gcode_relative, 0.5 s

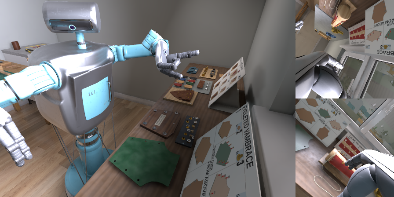R 330 -468 298, 0 0 -100, 100 0 0, 96, tips 15 -12 123, 21 106 124, 4 106 125. L 625 -92 429, 97 -22 12, 16 91 38, 72, tips 15 12 123, 15 -105 124, 6 -44 74. Base. Camera 719 -563 569, -37 79 -49, 90 44 1

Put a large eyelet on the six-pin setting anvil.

T2 G91 G1 X-31.6 Y89.5 Z-121.2 A1.0 B55.8 C26.2 S72.0
